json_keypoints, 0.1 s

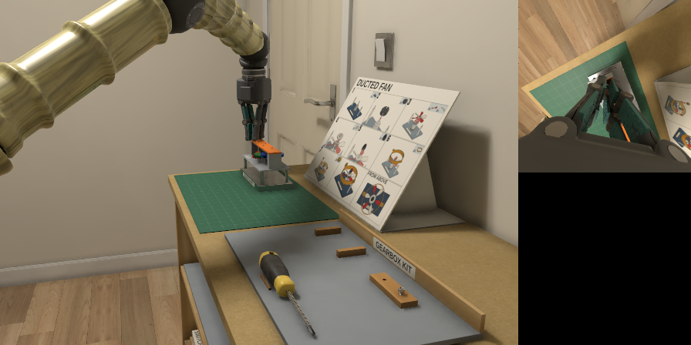R 969 -187 114, 0 0 -100, 8 -100 0, 7. Base. Camera -169 -917 360, 82 52 -25, 53 -85 -1
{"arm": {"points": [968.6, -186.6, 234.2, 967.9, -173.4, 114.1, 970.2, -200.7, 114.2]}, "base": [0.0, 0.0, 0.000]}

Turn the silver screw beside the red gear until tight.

{"arm": {"points": [969.0, -183.8, 233.8, 971.8, -174.6, 113.8, 966.7, -194.0, 113.8]}, "base": [0.1, 0.0, 0.000]}
